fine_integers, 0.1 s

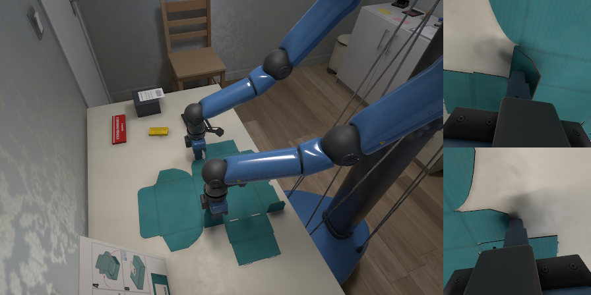R 590 -199 12, 0 0 -100, 2 -100 0, 0. L 586 92 47, 0 1 -100, 2 -100 -1, 0. Base. Camera 685 507 825, -18 -66 -73, -97 25 1
59025,-19930,1208,31374,301,-65,0,58647,9225,4694,-31351,-245,68,0,0,0,0

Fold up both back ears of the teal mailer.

59066,-19909,1173,31383,292,-39,0,58594,8202,1957,-31411,-252,47,0,-19,18,1
